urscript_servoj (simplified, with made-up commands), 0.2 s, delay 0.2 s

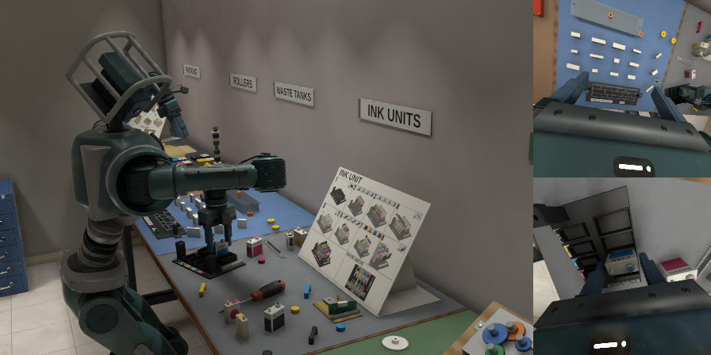R joints 93 28 -107 131 -98 77 -6, 284 -73 50, 0 -1 -100, 94 34 0, 59. L joints -1 85 47 121 109 -111 35, 316 387 319, 33 -16 -93, -2 -99 16, 110. Torso joints 368. Base. Camera -214 -1623 703, 38 89 -27, 91 -40 -4
right: servoj([1.6289, 0.4905, -1.8685, 2.2899, -1.7130, 1.3471, -0.1060])
right: rq_move(119)
left: servoj([-0.0193, 1.4826, 0.8273, 2.1102, 1.8968, -1.9316, 0.6160])
left: rq_move(0)
set_torso([0.368])
set_base([0.000, 0.000, 0.0000])

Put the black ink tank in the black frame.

right: servoj([1.7122, 0.6171, -1.7969, 2.3553, -1.5913, 1.3963, -0.1918])
left: servoj([-0.0191, 1.4841, 0.8273, 2.1108, 1.8978, -1.9310, 0.6172])
